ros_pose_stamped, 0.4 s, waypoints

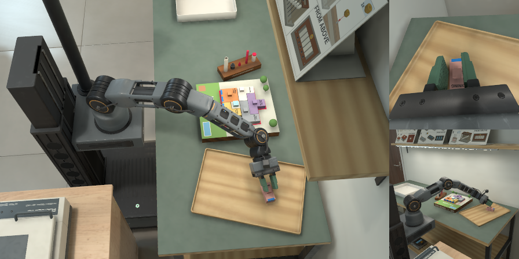R 659 -366 76, 20 -86 -46, -97 -23 1, 26. Base. Camera 378 -943 1485, 1 51 -86, 100 -6 -2
pose: {position: {x: 0.6588, y: -0.3662, z: 0.0756}, orientation: {x: 0.671, y: -0.529, z: 0.406, w: 0.324}}
gripper: {position: 0.0260}
base: {forward: 0.0000, left: 0.0000, turn_left: 0.000}

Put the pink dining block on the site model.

pose: {position: {x: 0.6631, y: -0.3648, z: 0.0848}, orientation: {x: 0.789, y: -0.389, z: 0.428, w: 0.209}}
gripper: {position: 0.0420}
